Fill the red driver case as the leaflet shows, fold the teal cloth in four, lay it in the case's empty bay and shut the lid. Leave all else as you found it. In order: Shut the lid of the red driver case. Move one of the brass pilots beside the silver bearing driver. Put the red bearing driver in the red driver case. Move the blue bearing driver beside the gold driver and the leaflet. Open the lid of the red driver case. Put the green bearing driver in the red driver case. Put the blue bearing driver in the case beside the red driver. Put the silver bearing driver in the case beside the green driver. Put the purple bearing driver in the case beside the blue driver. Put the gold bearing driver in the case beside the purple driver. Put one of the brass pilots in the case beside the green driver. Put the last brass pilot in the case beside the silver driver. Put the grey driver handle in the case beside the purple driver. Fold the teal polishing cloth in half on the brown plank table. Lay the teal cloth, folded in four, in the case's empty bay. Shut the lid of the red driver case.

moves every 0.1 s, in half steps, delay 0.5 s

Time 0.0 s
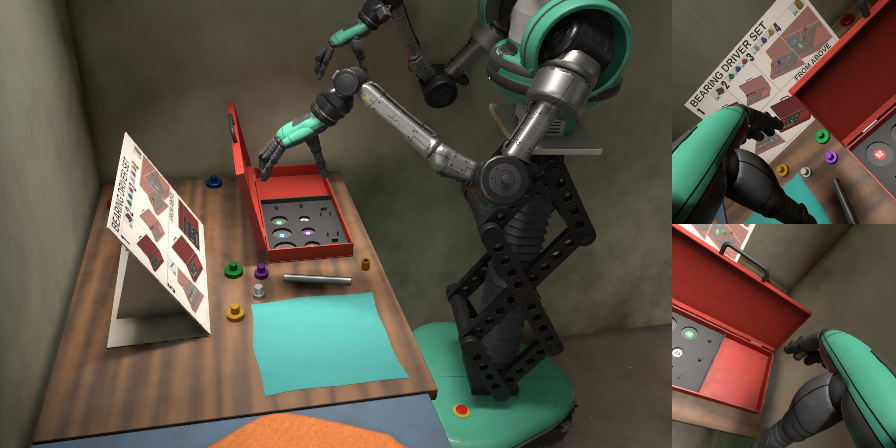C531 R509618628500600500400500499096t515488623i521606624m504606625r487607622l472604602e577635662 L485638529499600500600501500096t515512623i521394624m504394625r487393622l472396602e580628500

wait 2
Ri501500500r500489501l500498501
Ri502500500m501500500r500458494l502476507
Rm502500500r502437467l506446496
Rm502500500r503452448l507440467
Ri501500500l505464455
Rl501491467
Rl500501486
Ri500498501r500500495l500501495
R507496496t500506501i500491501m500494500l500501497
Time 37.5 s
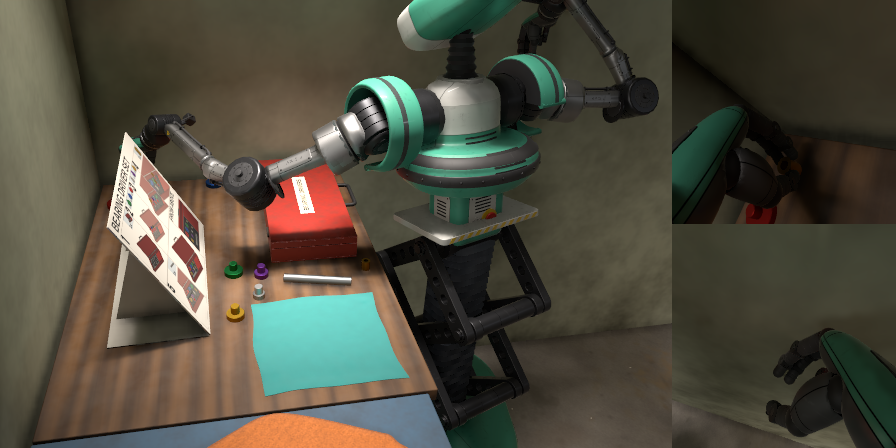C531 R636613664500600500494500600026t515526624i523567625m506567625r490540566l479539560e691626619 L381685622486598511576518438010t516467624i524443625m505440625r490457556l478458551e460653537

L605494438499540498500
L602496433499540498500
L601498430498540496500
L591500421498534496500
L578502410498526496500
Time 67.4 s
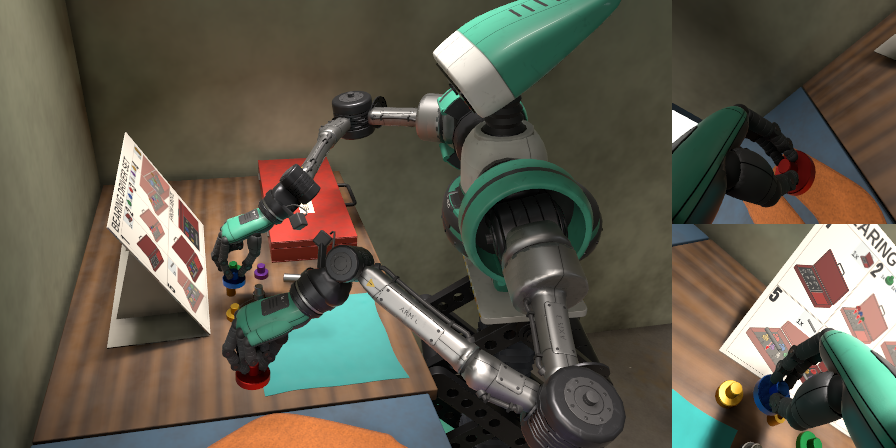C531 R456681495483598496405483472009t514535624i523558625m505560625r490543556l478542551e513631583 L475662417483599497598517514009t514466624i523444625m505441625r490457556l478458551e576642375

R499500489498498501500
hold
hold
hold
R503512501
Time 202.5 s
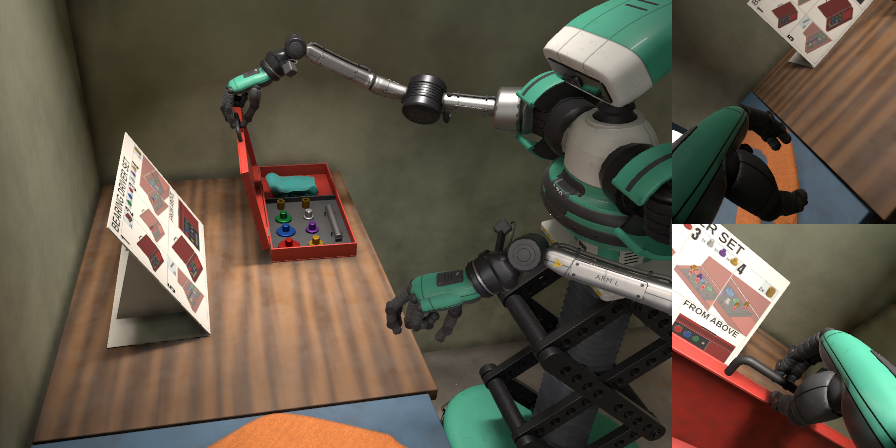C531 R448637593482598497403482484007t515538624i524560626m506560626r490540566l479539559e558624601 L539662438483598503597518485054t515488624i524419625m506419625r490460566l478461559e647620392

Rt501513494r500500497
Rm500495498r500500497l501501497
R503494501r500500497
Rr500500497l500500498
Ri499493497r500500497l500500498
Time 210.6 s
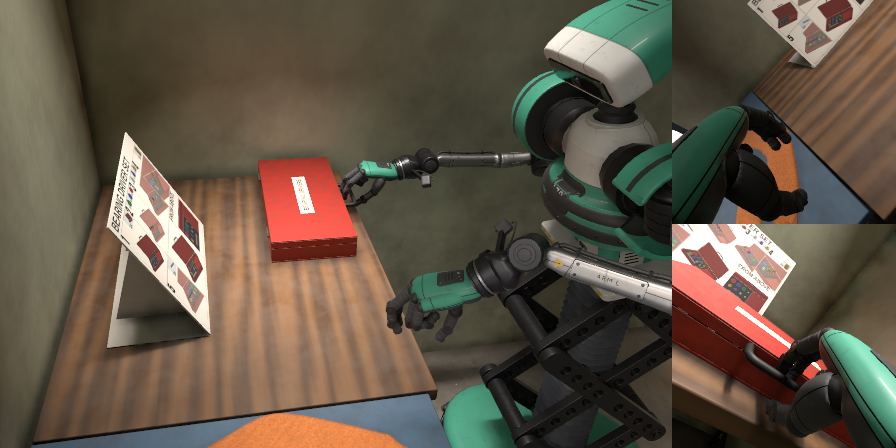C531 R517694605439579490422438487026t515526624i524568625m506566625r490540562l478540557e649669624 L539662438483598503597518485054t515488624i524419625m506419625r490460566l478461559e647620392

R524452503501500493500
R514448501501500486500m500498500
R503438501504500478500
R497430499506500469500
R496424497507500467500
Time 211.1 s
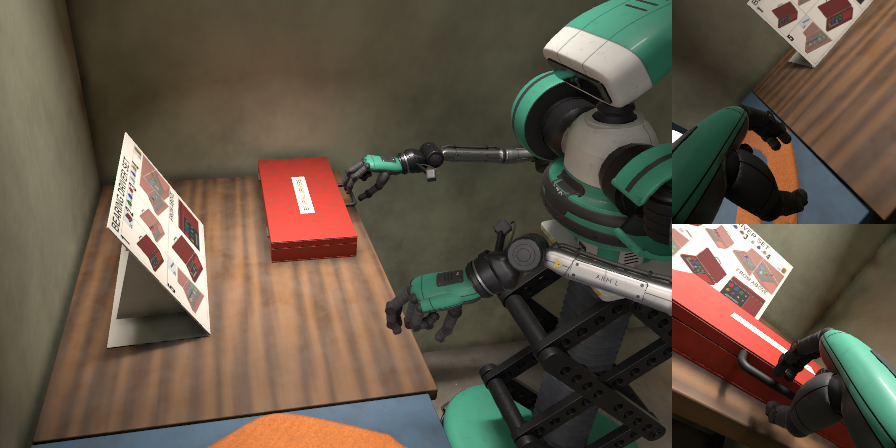C531 R521687605439579490422439487029t515526624i524568625m507571626r490540565l479539559e653666625 L539662438483598503597518485054t515488624i524419625m506419625r490460566l478461559e647620392

R496428497505500468500
R497444499505500475500
R498460501504500482500
R498480501501500490500
hold
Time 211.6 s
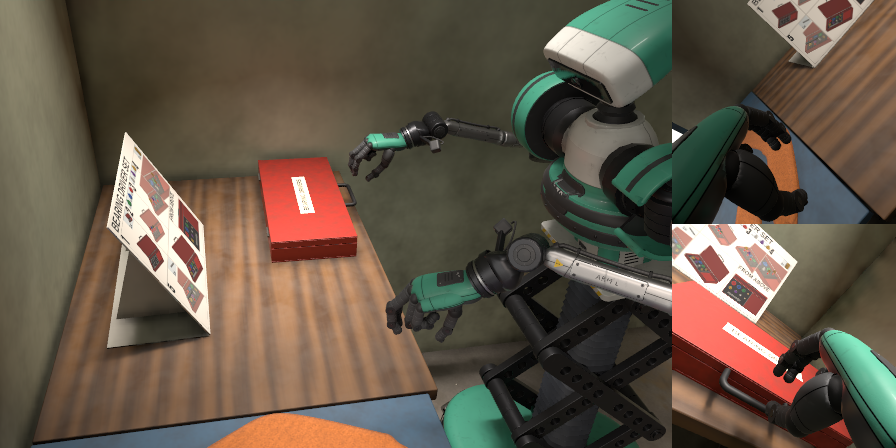C531 R523672606456590493411456485028t515526624i524568625m507569626r490540566l479539559e646660632 L539662438483598503597518485054t515488624i524419625m506419625r490460566l478461559e647620392

hold
hold
hold
hold
R500504500
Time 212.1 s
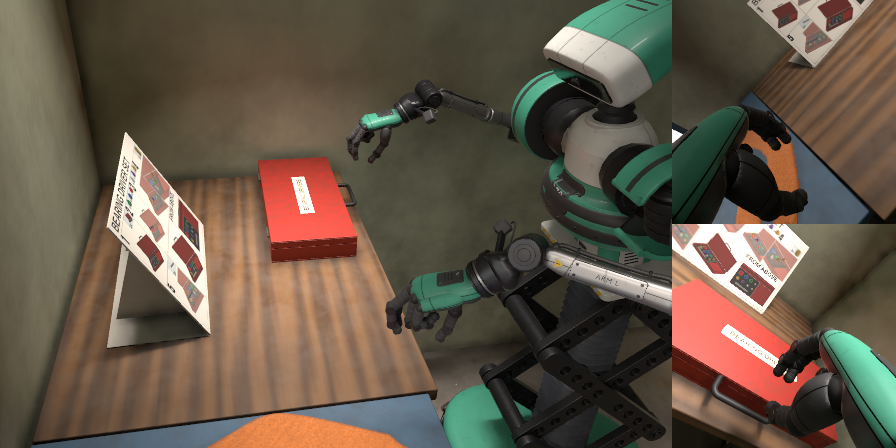C531 R523663606469595495406469485028t515526624i524568625m507569626r490540566l479539559e636654638 L539662438483598503597518485054t515488624i524419625m506419625r490460566l478461559e647620392

hold
R500504500
hold
hold
hold
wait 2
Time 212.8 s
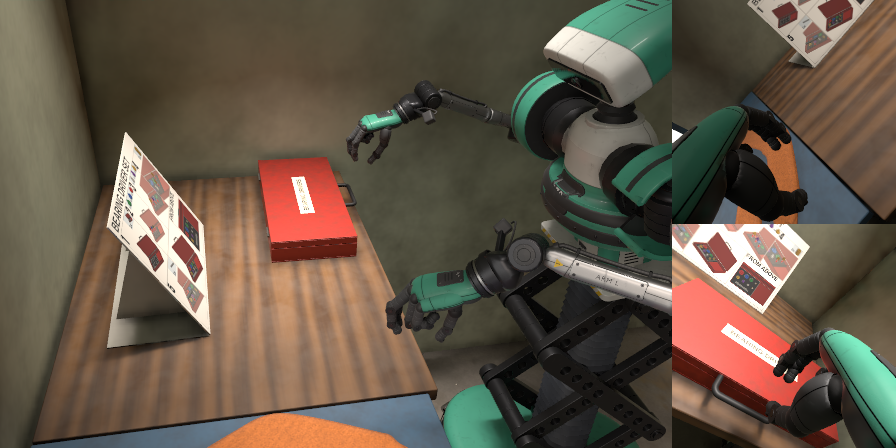C531 R523664606469595495406469485028t515526624i524568625m507569626r490540566l479539559e637654638 L539662438483598503597518485054t515488624i524419625m506419625r490460566l478461559e647620392

hold
hold
hold
hold
hold
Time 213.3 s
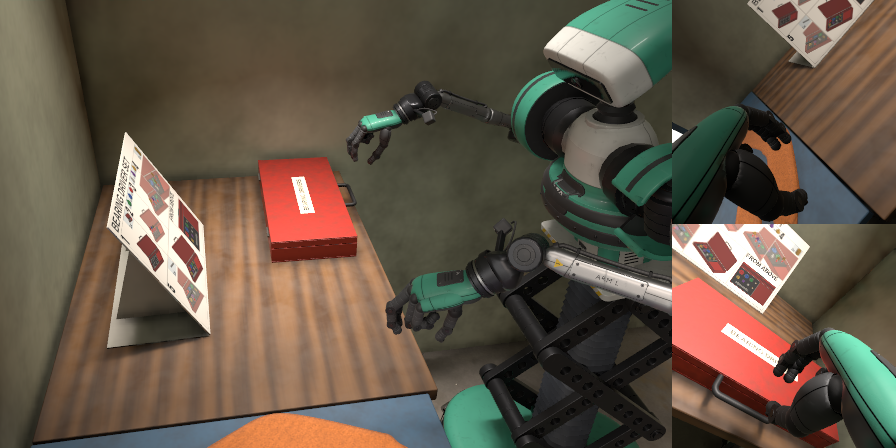C531 R523664606469595495406469485028t515526624i524568625m507569626r490540566l479539559e637654638 L539662438483598503597518485054t515488624i524419625m506419625r490460566l478461559e647620392

hold
hold
hold
hold
hold
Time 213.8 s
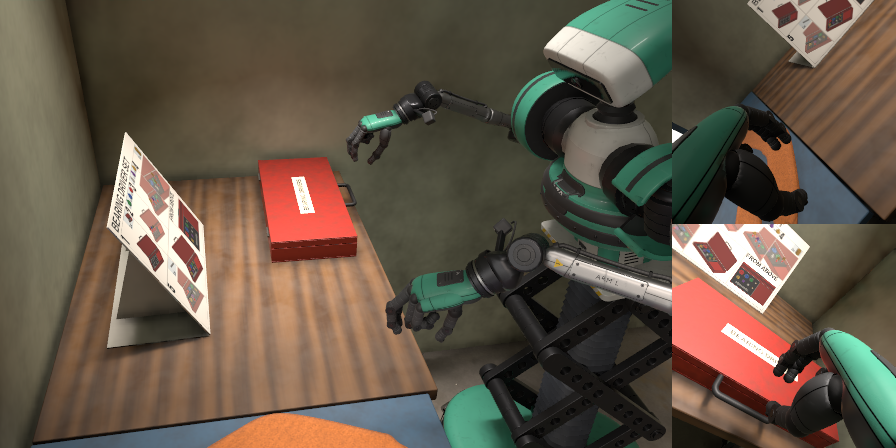C531 R523664606469595495406469485028t515526624i524568625m507569626r490540566l479539559e637654638 L539662438483598503597518485054t515488624i524419625m506419625r490460566l478461559e647620392

done
